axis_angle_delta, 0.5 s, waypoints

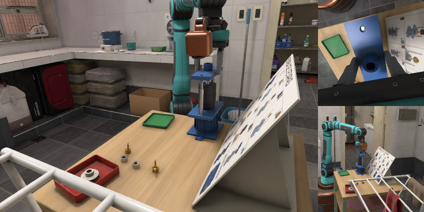R 627 134 1018, 0 0 -100, 32 95 0, 58. Camera 1333 107 1170, -91 -18 -36, -18 98 -5

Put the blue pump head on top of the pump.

position: -0.1 0.0 -3.2; gripper: 4.8
